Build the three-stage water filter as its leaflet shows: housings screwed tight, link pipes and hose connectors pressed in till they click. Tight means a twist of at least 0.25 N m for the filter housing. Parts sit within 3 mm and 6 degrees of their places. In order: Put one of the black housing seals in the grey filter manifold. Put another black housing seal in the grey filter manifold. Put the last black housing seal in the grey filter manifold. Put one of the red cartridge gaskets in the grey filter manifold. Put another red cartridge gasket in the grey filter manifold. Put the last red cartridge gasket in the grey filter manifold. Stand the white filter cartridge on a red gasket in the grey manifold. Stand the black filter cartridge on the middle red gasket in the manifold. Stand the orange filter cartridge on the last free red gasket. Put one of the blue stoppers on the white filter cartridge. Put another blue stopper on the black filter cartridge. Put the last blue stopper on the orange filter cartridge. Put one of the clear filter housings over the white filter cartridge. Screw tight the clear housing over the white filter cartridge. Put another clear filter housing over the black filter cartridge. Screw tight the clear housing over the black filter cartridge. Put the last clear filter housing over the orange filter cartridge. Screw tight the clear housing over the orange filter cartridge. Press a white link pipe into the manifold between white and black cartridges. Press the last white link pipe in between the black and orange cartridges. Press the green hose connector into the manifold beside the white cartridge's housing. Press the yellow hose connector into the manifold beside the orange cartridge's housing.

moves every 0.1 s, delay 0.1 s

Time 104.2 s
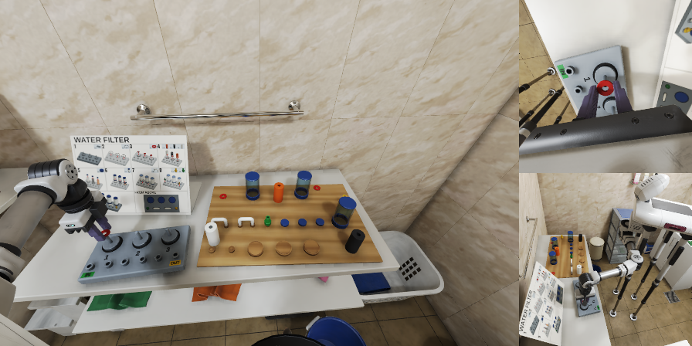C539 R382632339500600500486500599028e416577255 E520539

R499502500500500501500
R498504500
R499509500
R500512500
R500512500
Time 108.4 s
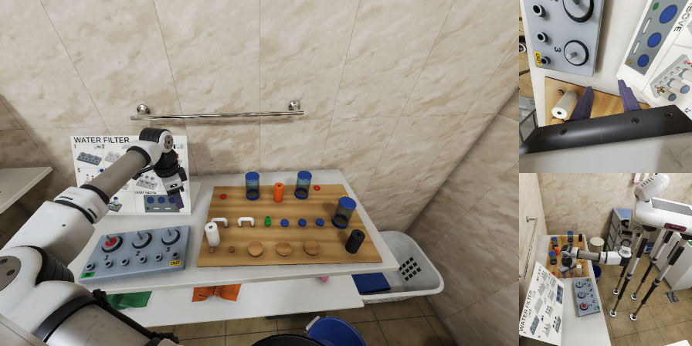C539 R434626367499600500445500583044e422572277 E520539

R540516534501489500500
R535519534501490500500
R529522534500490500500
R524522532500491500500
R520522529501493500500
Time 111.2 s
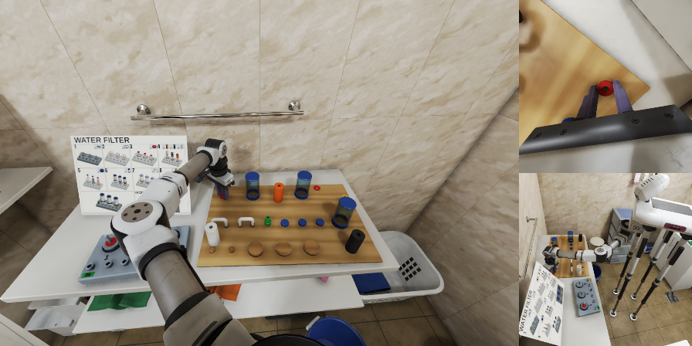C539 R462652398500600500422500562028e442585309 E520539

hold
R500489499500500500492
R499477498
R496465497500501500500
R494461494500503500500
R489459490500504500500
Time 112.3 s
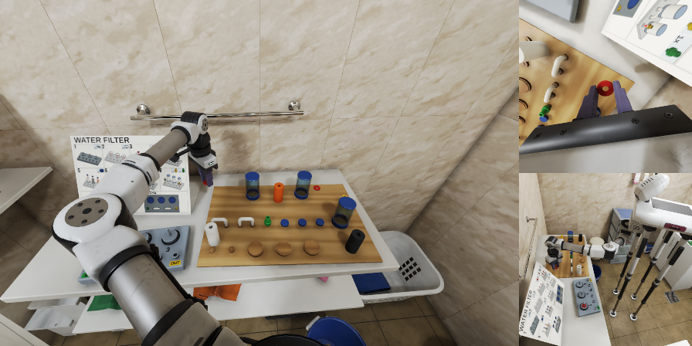C539 R451623387500600500432499573028e434570299 E520539

R461495463499514499500e477502461
R460501461499515499500e478506459
R459506461500515500500
R460509462500515500500
R460512462499515500500
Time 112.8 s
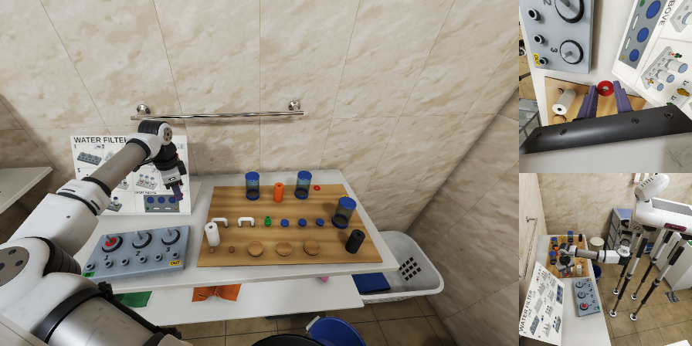C539 R430622367500600501454499589028e423570278 E520539

R461514462499514500500
R463514464500514500500
R465514466500513500500
R470513471500511500500
R475511477500509500500
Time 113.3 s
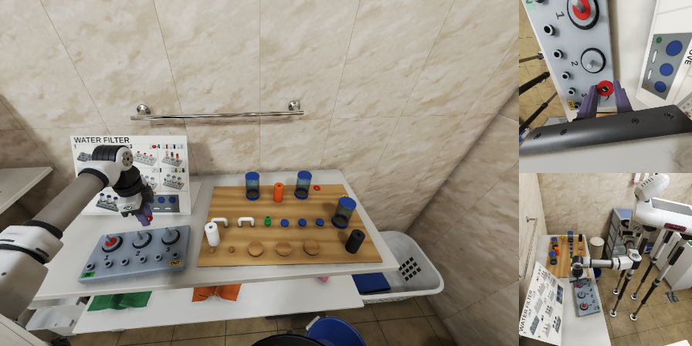C539 R410630348500600500478500597028e417574259 E520539

R484508485500506500500
R491505492
R497502497499501500500
hold
hold
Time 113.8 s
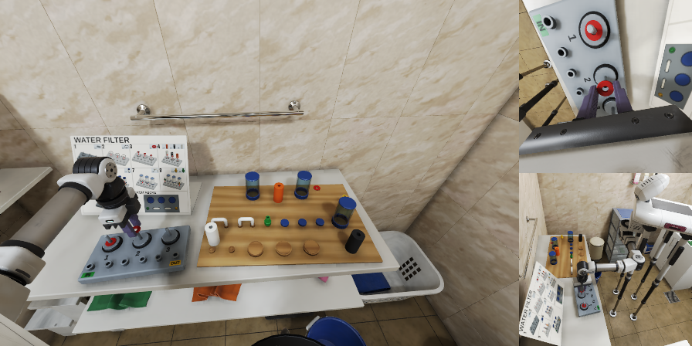C539 R404632342500600500485500599028e416576252 E520539

R500506500501500501500
R500512501
R500513501
R500509501
R500506500
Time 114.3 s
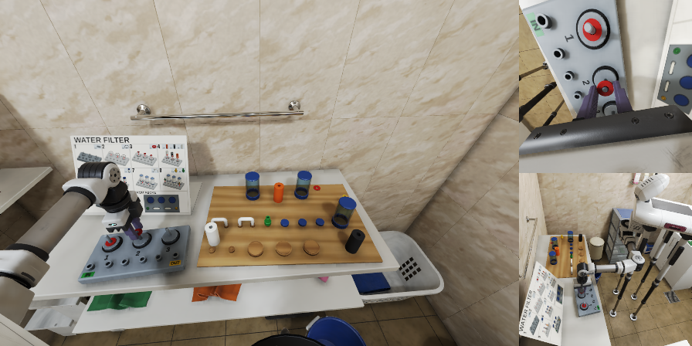C539 R404636343499600500485499599028e416578252 E520539

R500504500
R500502500
hold
hold
R500507500
R500513500
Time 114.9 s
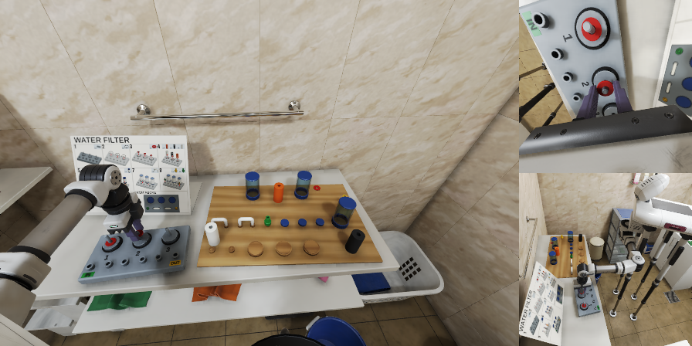C539 R404638343499600501485499599028e416579252 E520539

R500514500
R500511501
R500507500
hold
hold
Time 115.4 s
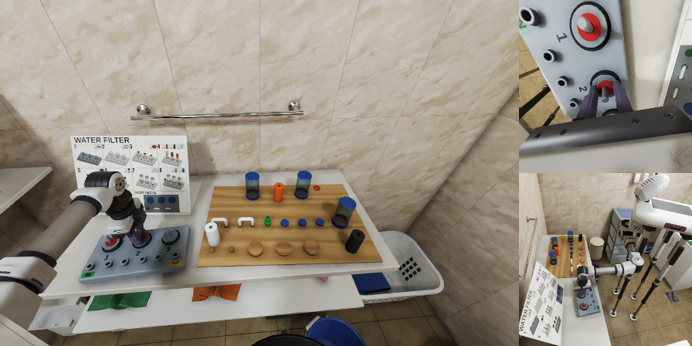C539 R404644343499600501485499599028e416582252 E520539

R500501500
hold
hold
R500501500500500500516
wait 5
R500496500
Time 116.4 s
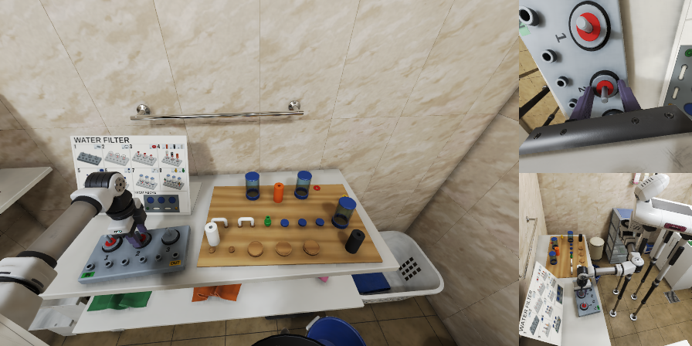C539 R404644343499600501485499599044e416582252 E520539

R500487500
R500478500
R500472500
R504471502500499500500
R511472505499498500500
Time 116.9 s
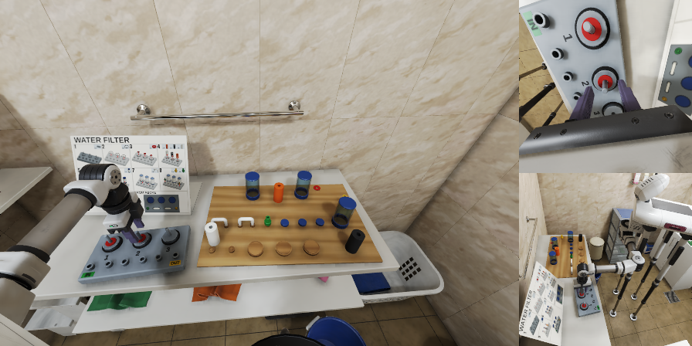C539 R404636343499600501485499599044e416578252 E520539

R520474509500497500500
R527476511500495500500
R534479513500494500500
R540482515500493500500
R546484517500491500500
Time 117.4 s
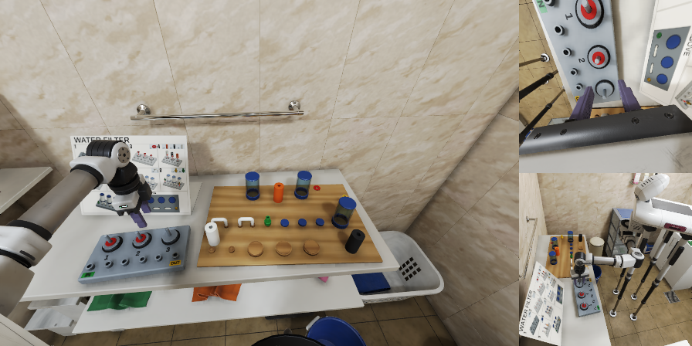C539 R415622347499600501478499598044e417570256 E520539

R551484518500490500500e506491525
R556485518500490500500e507492527
R559488519500490500500
R561489519500489499500
R563490519500489499500
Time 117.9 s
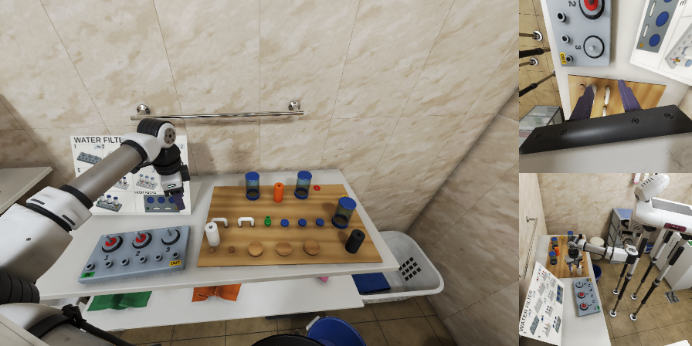C539 R443615357499600501461499592044e420565269 E520539

R565490520500488500500
R566491521500488500500
R566493521500488500500
R565494521500488500500
R565495522500488500500
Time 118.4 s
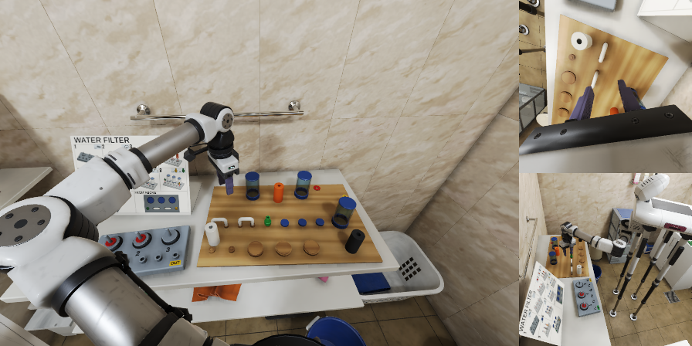C539 R477610367499600500443500582044e431559290 E520539

R565496523500488499500
R565497525501488500500
R565498526501488500500
R563499527501488500500
R561501529500489500500
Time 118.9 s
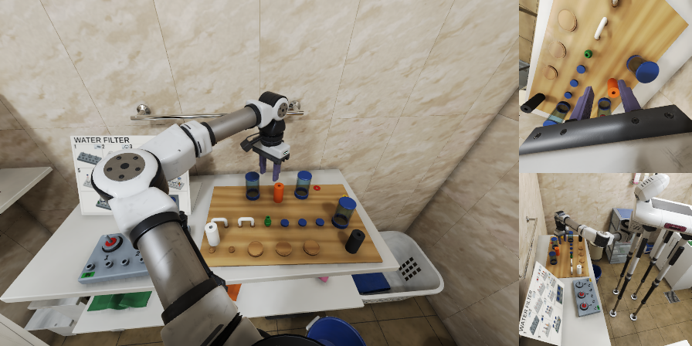C539 R512608379499600500426500567044e452555312 E520539

R558503530501489500500
R555506531501489500500
R550509531501490500500
R546513530501491500500
R540518529501492500500
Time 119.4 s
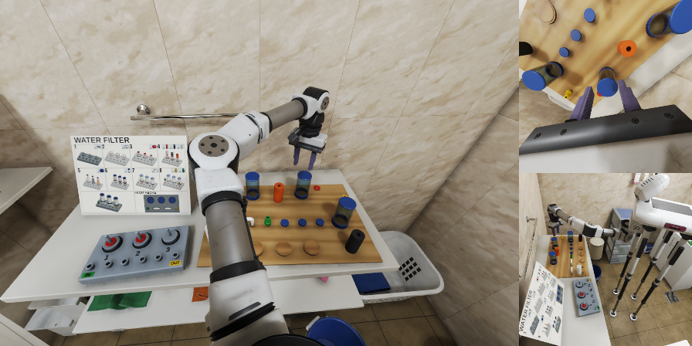C539 R542609395499600499414500551044e481558328 E520539

R534522527501493499500
R528528524501494499500
R522535520501495500500
R516541516501496500500
R510546512500497500500
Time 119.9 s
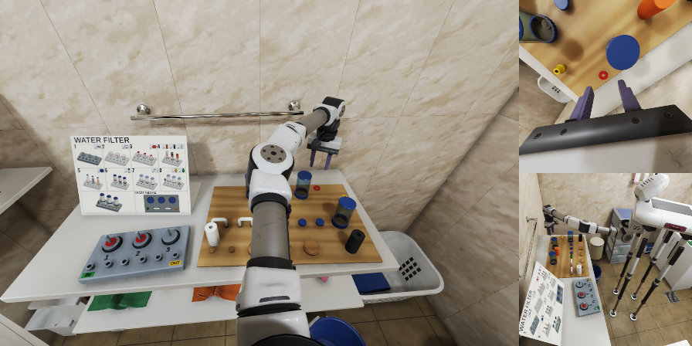C539 R560622407500600500408500539044e507568334 E520539

R505546508
R503543504
R501533502501500500500
R500521500
R499510500
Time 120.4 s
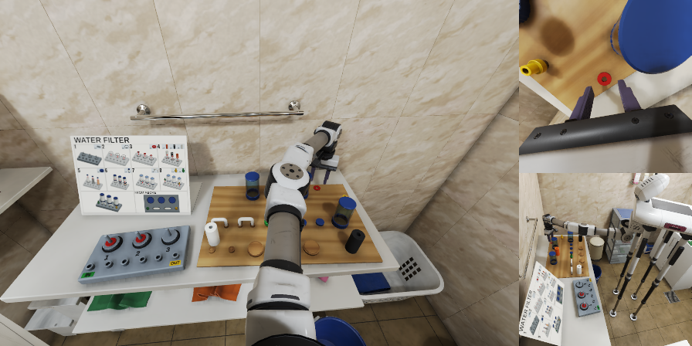C539 R564644411500600499407500537044e515580335 E520539

hold
hold
hold
R501506499
R502512497
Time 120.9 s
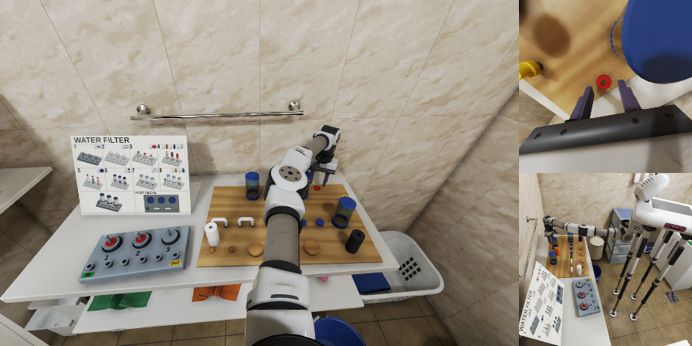C539 R564646411500600500407500537044e515581335 E520539

R502514497
R500510499
R500506500
R500503500
R500502500
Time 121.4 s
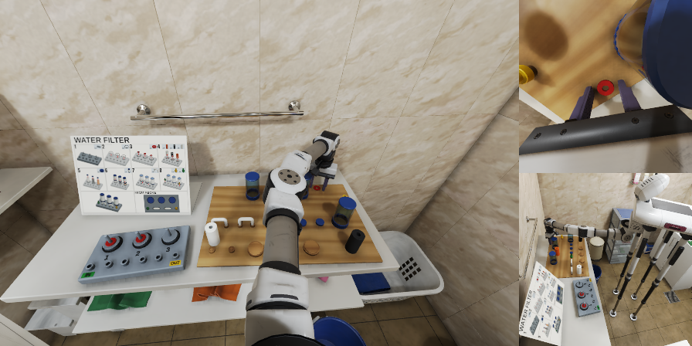C539 R564652410500600500407500537044e514584335 E520539

R500501500500500500478
hold
hold
hold
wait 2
R500501501500500500492
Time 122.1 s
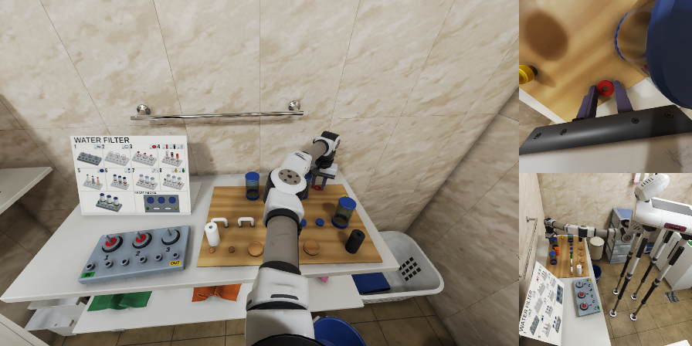C539 R564652410500600500407500537029e514584335 E520539

hold
R500501500
hold
hold
R500490500
